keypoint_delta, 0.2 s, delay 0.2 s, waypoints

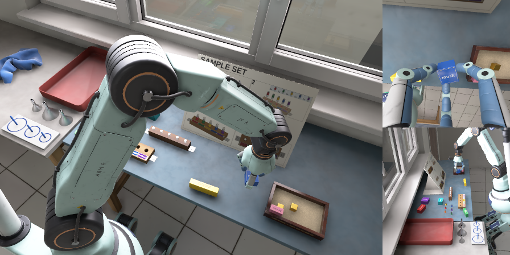R 205 731 397, 2 100 6, 63 4 -77, 43, tips 0 -29 147, 26 15 146, -26 15 146. Base. Camera 830, 2 78 62, 100 -2 0

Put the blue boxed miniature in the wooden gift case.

R579501434520499497483500508t500504499i495497498m505497498 B500500500
